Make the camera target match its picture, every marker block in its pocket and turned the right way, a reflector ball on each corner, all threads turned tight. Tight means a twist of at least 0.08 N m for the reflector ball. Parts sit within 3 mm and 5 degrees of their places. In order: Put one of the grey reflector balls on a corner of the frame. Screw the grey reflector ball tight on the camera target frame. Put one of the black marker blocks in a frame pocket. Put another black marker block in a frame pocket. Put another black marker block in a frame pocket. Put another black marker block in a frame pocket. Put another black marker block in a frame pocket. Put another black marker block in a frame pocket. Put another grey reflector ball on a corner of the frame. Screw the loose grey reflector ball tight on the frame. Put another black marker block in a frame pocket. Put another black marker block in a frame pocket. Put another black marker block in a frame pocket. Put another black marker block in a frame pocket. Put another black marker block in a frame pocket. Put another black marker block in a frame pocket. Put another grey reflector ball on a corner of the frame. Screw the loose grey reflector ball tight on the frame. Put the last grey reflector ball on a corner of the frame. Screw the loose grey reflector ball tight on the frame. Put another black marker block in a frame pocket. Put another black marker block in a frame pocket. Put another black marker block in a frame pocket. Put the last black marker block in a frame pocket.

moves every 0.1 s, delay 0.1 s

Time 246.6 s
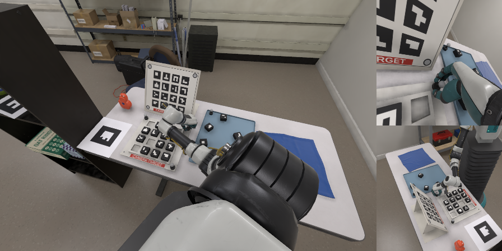C551 R498675386500600500581500558018t515529624i525562626m507563625r490543556l478542551e522626303 E450551

R500490499t500495500i499504499m500504499
R499486498500499500500m500504500
R499485498500493500500t500498500i500505500r500499502l500499501
R499488498500484500500r500498504l501498503
R500493499500469500500t500501500i500502500r500499503l500498505
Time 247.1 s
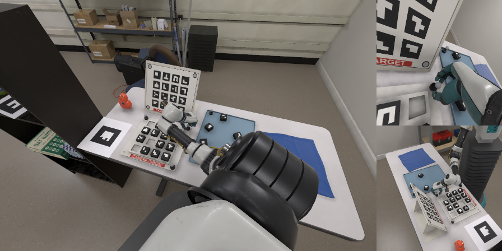C551 R498670386500600500578500563028t514524625i524567625m507567625r490542557l478541552e524626303 E450551

R501496499499456501500r500499506l500500504
R501498499499447501500l500499503
R501498499498443501500r500500504l500500502
R500498500496441501500m499501500r500500502
R499498500494442500500r500500502l501500502
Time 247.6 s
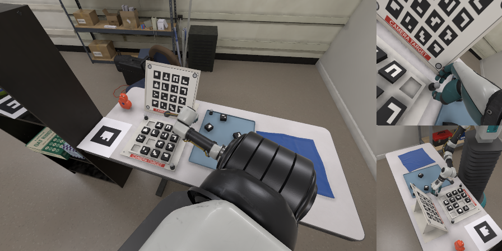C551 R498670386501600496497504600028t515525625i524568625m507568625r490541564l478540557e553620302 E450551

R497498501493447499500
R497498501492452497500
R497498501492455496500r500499501l500500501
R497498501493456494500
R498498500494455493500
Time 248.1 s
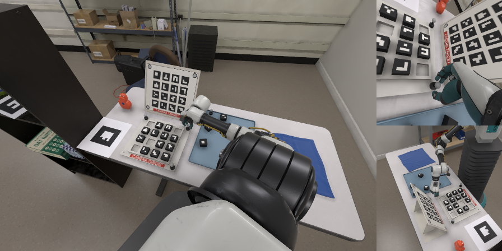C551 R498670385512599489429516569028t515525625i524568625m506568625r490540566l479539559e561608312 E450551

R497498499495453492500
R497498498496451492500
R497498497498448493500
R498498497500446494500
R499498497501444496500
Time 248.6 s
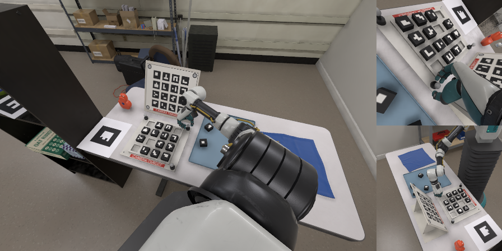C551 R498670385531595505406532484028t515525625i524568625m506569625r490540566l478539559e545609321 E450551

R500498496501442497500
R502498497501441499500
R502498497500441500500
R502498498499442500500
R502498498498442500500
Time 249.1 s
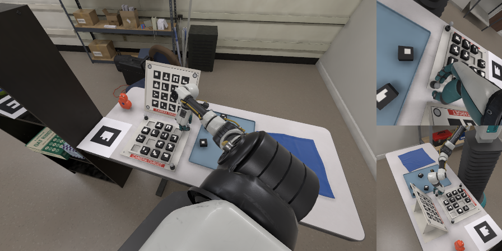C551 R498669385516594530455533417028t515525625i524568625m506569625r490540566l478539559e535611323 E450551

R503498499497444500500
R502498499496450499500
R502498500496463499500
R501499499497476499500
R501499499499489499500
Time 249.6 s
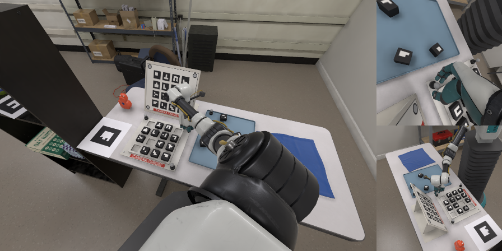C551 R498669385491596526530528409028t515525625i524568625m506569625r490540566l478539559e524612323 E450551

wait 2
R500498499
Rt500503500i500498500m500498500
Rt500506500i500495500m500496500
R500499500i500495500m500496500
Rt500505500i500495500m500496500
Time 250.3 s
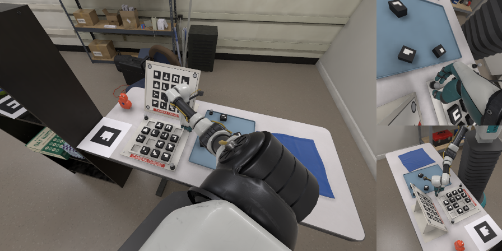C551 R498670385490596525535527410022t515529625i524565625m506566625r490540566l478539559e523613323 E450551

Rt500505500i500495500m500496500
Rt500505500i500495500m500496500
Rt500505500i500495500m500495500
R500498498500505500500t500500499i500499499m500495500
R500498498500512500500i500500499m500495500
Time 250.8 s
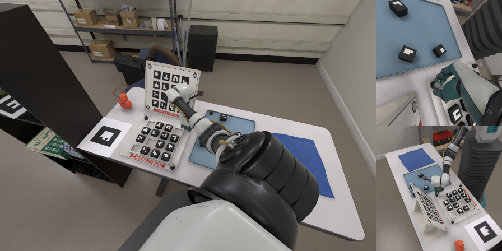C551 R498670386490596525535527410012t515533625i524560626m506560625r490540566l478539559e522612323 E450551

R499498499501527500500t501509498i499495499m500498499
R498498499501542500500t502520494i498490498m500495497r500500497l500500498
R498498499500553500500t503523493i498489497m500494496l501500497
R498498499500557501500t504523491i497487495m500491495r500500497
R498498499500558501500t505525490i497486495m500490495r500500497l501501497
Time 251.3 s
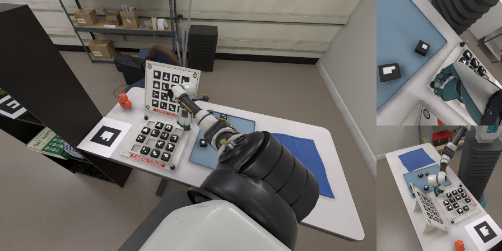C551 R498670386510596526466528410008t513536624i524559626m506559625r490540563l479539557e530610325 E450551

R498498500500559500500t506526489i497486494r500500497
R498498500500558500500m499489495r500500497l500500498
R499498500501557501500t507526490r500500497l500500498
R499498500501556501500l500500498
R499498501500555501500
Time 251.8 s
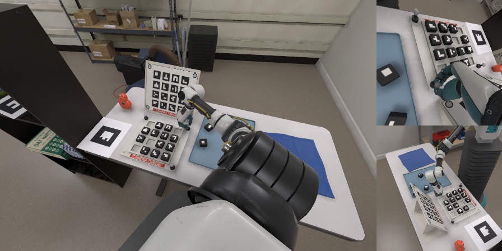C551 R498670386527596506406528480008t513536624i524559626m506558625r490540559l479540553e546608322 E450551

R499498501500554500500r500501498l500501498
R499498501500553500500
R500498501501552500500
R500498501501552500500t508526489r499501499l500501499
R500499501501553500500
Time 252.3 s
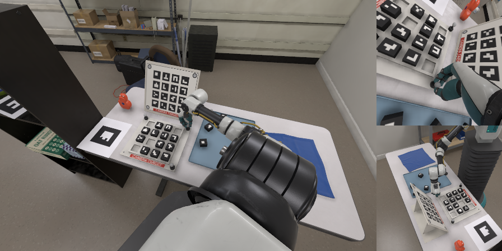C551 R498670386523596484421528555008t513536624i524559626m506558625r490541557l478541552e553609318 E450551

R501499501501554500500
R501498500500556500500r500502499
R501498500500558499500
R501499500500559499500
R501498500500560499500
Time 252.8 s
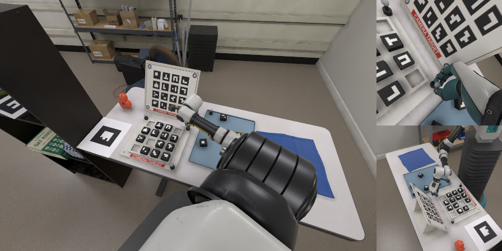C551 R498670385497596472509528596008t514536624i525559626m506558625r490543556l478542551e548617311 E450551

R501498499500560499500
R501499499500560498500
R501498499500560498500
R501498498500560499500
R501498498500559499500
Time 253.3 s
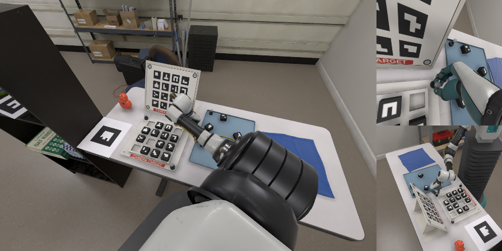C551 R498670386476596486582528550008t514536624i524559626m506558625r490543556l478542551e535621311 E450551

R501498498499558499500t509525489i497485494
R501498498499554499500
R500498498499543499500
R501498498499529499500
R501498499499515499500
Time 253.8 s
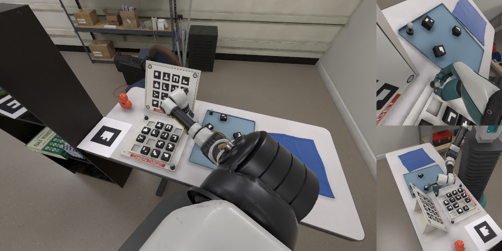C551 R498670386473596510590528467007t514536624i525559625m506558625r490543556l478542551e524618317 E450551

R501498499500506499500
hold
hold
R502498499499501499500t507521492i496487495m500492495
Rt503508498i498495499m500497499
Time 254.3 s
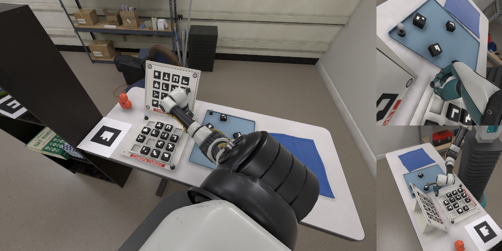C551 R498670386474596512588528462007t514536624i525559625m506558625r490543556l478542551e523617317 E450551

R501498499499501500500t500499500i500501500m500501500
R501498499500499500500t500497500i501503500m500503500
R501498499500492500500t500496500i501505500m500505500
R501497500500482499500t501492500i500508500m500509500r500499502l500500502
R501497500500467499500i499505499m500508500r500498506l501498505
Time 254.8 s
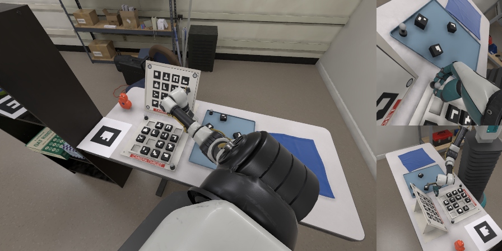C551 R498670386474596509591528471019t514531625i526565626m506564625r490543556l478542551e524618317 E450551

R500498500500454500500m500503500r500499505l500498503
R500499500500446500500t501499500i499500500r500499503l501498505
R500498501500442500500r500498503l500499504
R499498501500441500500r500498504l501499504
R499498501500441500500i499500500
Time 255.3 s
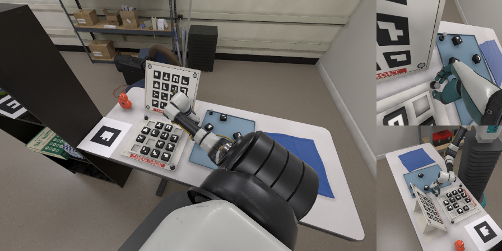C551 R498670386477596484580528554026t515527625i524567626m506567625r490539563l478539558e534621311 E450551

R498498500500441500500r500500502
R498498500500441500500r500501501l500500501
R497498500500441500500r500501501
R497498500500441501500
R497498499500442501500
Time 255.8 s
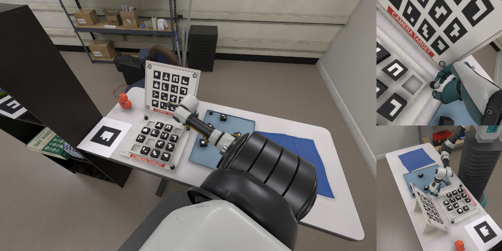C551 R498670386502596472496528596025t515527625i523567625m506567625r490540566l479539560e548616311 E450551

R498498499500443501500
R498499498500445501500
R498499498500447501500
R498498498500447501500
R498498498500448500500
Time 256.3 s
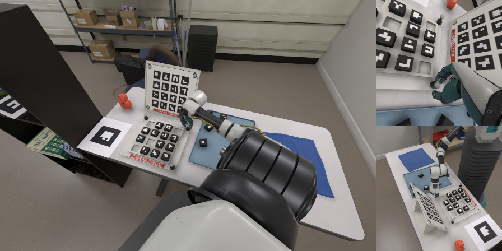C551 R498670386522596483424528559025t515527625i523567625m506567625r490540566l479539560e554610316 E450551

R498498497500448500500
R498498497500447500500
R499498497499446500500
R500498497499445500500
R500498497500444500500
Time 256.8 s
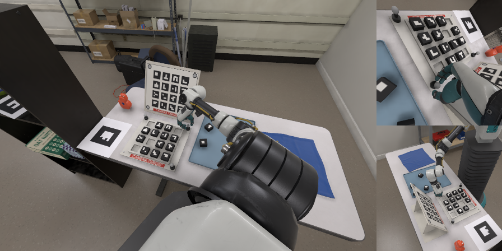C551 R498670386526596509410528467025t515527625i523567625m506567625r490540566l479539560e544609323 E450551

R501498497500442500500
R501498497500441500500
R501498498500441500500
R502498498500441499500
R503498498500443499500
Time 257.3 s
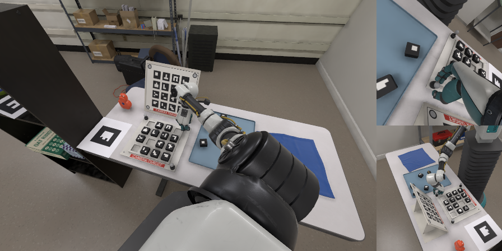C551 R498670386508596527470528409025t515527625i523567625m506567625r490540566l479539560e532610325 E450551

R502499498500449499500
R502498499500462499500
R502498499500475499500
R501498499500488499500
hold
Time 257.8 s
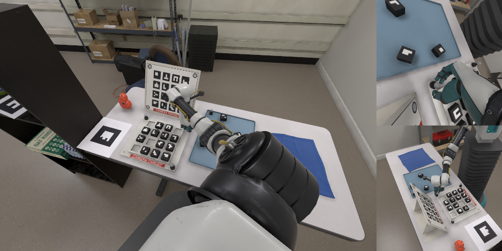C551 R498670385490596525534527410025t515527625i523567625m506567625r490540566l479539560e523612323 E450551

hold
R500499499t500503500i500498500m500498500
Rt500506500i500495500m500496500
R500499499m500496500
Rt500505500i500495500m500496500
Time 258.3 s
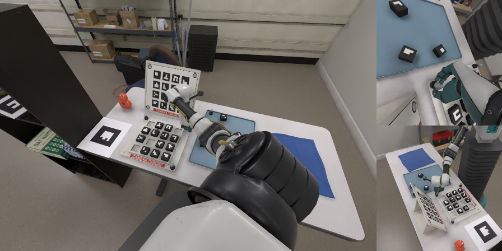C551 R498670386490596525535527410019t515530625i523564626m506564625r490540566l479539560e522612323 E450551

Rt500505500i500495500m500496500
R500498499501501500500t500505500i500495500m500496500
R500498498501507500500t500500499i500499499m500496500
R499498498500516500500t500503499i500497499m500499500
R499498499500532500500t501513496i499493498m500496498r500500499l500500499
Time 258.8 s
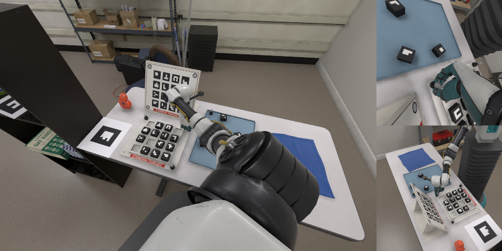C551 R498670386492596526530528409013t515533625i524560626m506560626r490540566l479539560e523612323 E450551

R498498500500546500500t502523492i498489497m500493496r500500497l501500497
R498498499500554500500t504527489i497486495m500489494
R498498499500558501500r500500497
R498498499501559501500t504518494i498489496m499492497r500500497l501501497
R498498500500559500500t504519493
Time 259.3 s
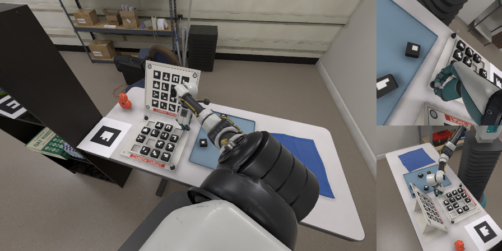C551 R498670386514596524452528417008t514536624i524559626m507559625r490540562l479539557e530610325 E450551

R498498500500558500500t505521492i497488495m499491496r500500497
R498498500500558501500t505521492i497488496m500492496r500500497l500500498
R499498500501556501500t505523491i497487495m500491495l500500498
R499498501501554501500t505526489i498486495m500490495r500501498l500500498
R499498501500553500500l500501498
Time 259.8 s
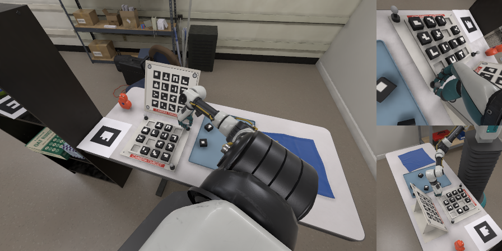C551 R498670386528596499404528503008t514536624i524559626m506558625r491540558l479540553e549608321 E450551

R500498501500552500500r499501499
R500498501501553500500r499501499
R500498501501553500500
R500498500501554500500r500501499l500501499
R500498501500555500500
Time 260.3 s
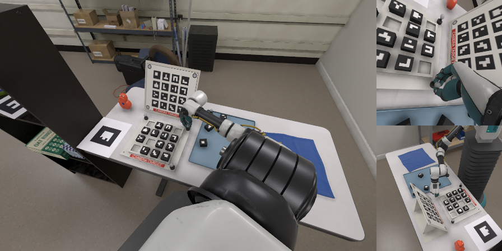C551 R498670386516596477443528577008t514536624i525559626m507558625r490542557l478541551e554611315 E450551

R501498500500556499500
R501498500500558499500t507525490r500501499
R501498500501559499500
R501498500500560499500
R501498499500560499500
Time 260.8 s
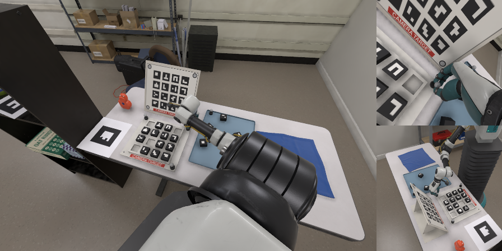C551 R498670386489596474534528590008t515536624i525559626m507558625r490543556l478542551e544619310 E450551

R501498499500560498500
R501498499500560498500
R501498499499560499500i496486494
R500498498499559499500
R500498498499557499500
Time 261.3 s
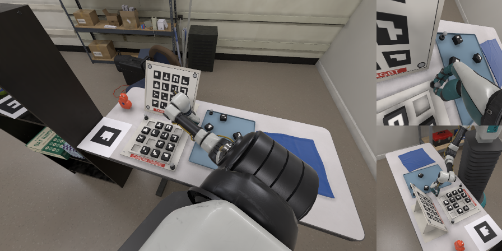C551 R498670386472596493592529527008t515536624i525559625m507558625r490543556l478542551e531621312 E450551

R500498498499552498500
R500498498499539499500t507526489
R500498498500524499500
R501498499500512499500
hold
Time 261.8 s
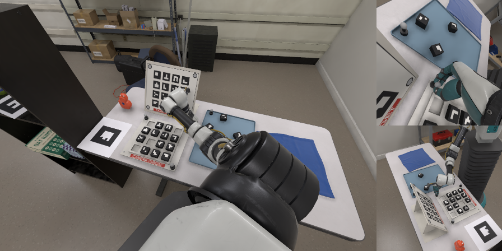C551 R498670386474596512588528463008t515536624i524559625m507558625r490543556l478542551e523617317 E450551

hold
R500498499500500500500
hold
hold
Rt508525489i496485494
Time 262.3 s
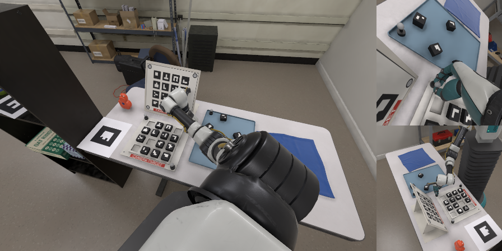C551 R498670386474596512588529462008t515536624i524559625m507558625r490543556l478542551e523617317 E450551

hold
Rt504513496i498492498m499495498
R501498499499501499500t499500500i501499500m500501500
Rt499498500i501501500m500502500
Rt499496500i501503500m501504500
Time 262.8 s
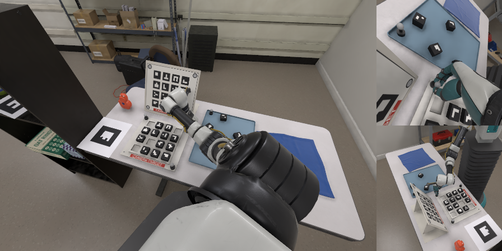C551 R498670386474596512587529461010t516535625i524561626m506559625r490543556l478542551e523617317 E450551

R501498500499496499500t499492500i500507499m501508500r500499502l500499501
R501497500499488499500t499492499m500509500r500498506l500498505
R500497499500474500500t500495500i499504500m500505501r500499505l500499504
R500497499500460500500i499501500m500501500r500499503l501498504
R500498500500449500500m500499500r500500502l501499504
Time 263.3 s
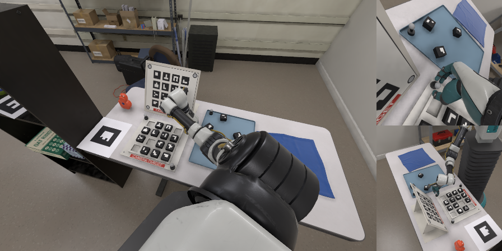C551 R498670386473596505594528482027t515526624i524568626m507568625r490541561l478540555e524618316 E450551

R500498501500443500500t500501500i500499500r500500502l501499504
R500498501500442500500r500500502
R500498501500441500500r500500502
R499499501500441500500r500500502l500500501
R498499500501441500500r500500502
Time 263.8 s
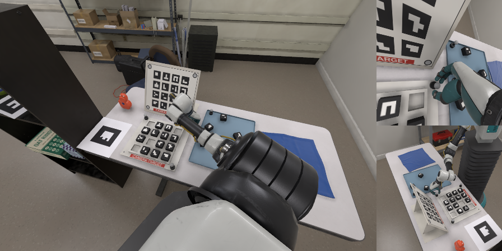C551 R498670386481596480567528569025t515527624i524567626m507567625r490541564l479539559e535621311 E450551

R497498500500440501500r500500502
R497498499500440501500
R497498499500442501500
R497499499500442500500
R497498499500444501500
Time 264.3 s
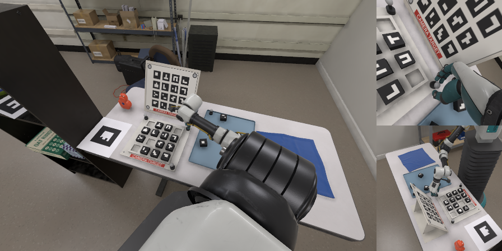C551 R498670386510596474468528590025t515527624i524567626m507567625r490541566l479539559e551614313 E450551

R498498498500445501500
R498498498500447501500
R498498498500448501500
R499498498500448500500
R499498497500448500500
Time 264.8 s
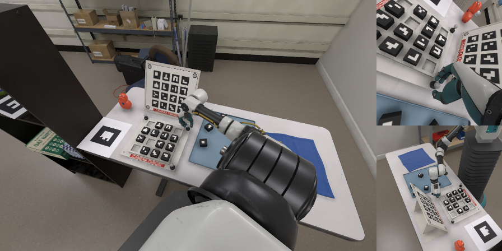C551 R498670386527596492408528529025t515527624i524567626m507567625r490541566l479539559e552609319 E450551

R499498497500447500500
R499499497499445500500
R499498497499445500500
R500498497500443500500
R501498497500441500500
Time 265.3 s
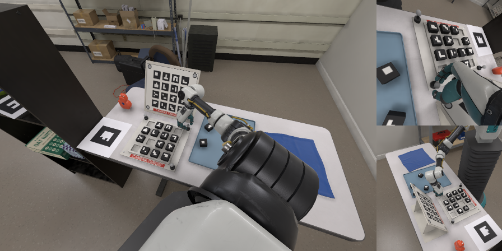C551 R498670386524596514418528451025t515527624i524567626m507567625r490541566l479539559e542609323 E450551

R502498497500441500500
R502498498500441500500
R502498498500442499500
R502498498500444499500
R502498498500455499500
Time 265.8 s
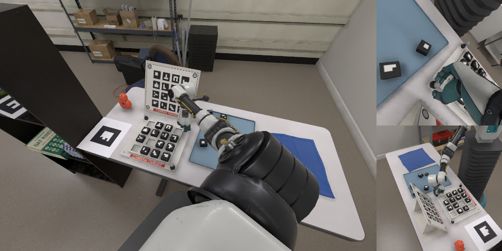C551 R498670386497596527507527404025t515527624i524567626m507567625r490541566l479539559e525611324 E450551

R502498499500468499500
R501498499501483499500
R501498499501493499500
hold
hold
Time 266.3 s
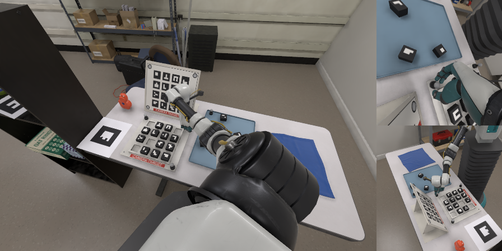C551 R498670386490596526535527411025t515527624i524567626m507567625r490541566l479539559e523613323 E450551

hold
R500499499t500505500i500494500m500495500
hold
R500499499i500494500m500495500
Rt500504500i500494500m500495500
Rt500504500i500494500m500495500
R500498499500501500500t500504500i500498499m500495500
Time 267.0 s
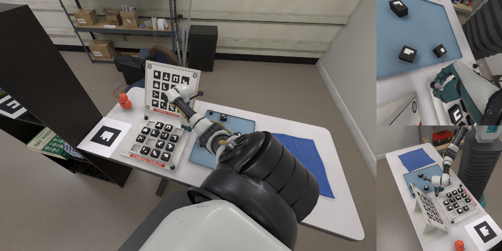C551 R498670386490596526535527411013t515532624i524560626m507561625r490541566l479539559e522613323 E450551

R499498499500507500500t500504499i499496499m500498499
R499498499500516500500t501514495i498492497m499494497r500500498l500501498
R498499499501532500500t502523491i497487495m499490494r500500497l501500497
R498498499501546500500t503524490i497486494m499488494
R497498499500554501500t504524490i497485494m499488494r500500497l501501497
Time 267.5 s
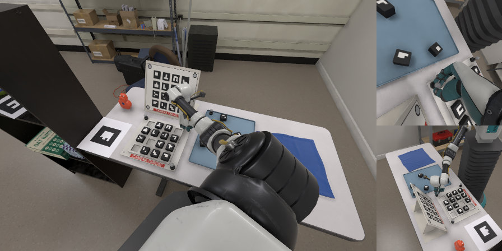C551 R498670386499596528507528404009t514535624i524558626m506559625r490541564l479539557e525611324 E450551

R497498500500558501500r500500497l501500498
R497498500500560501500l500500498
R498498500500560500500r500500497l500500498
R498498500500558500500
R498498501500557500500m500489495r500501497l500501498
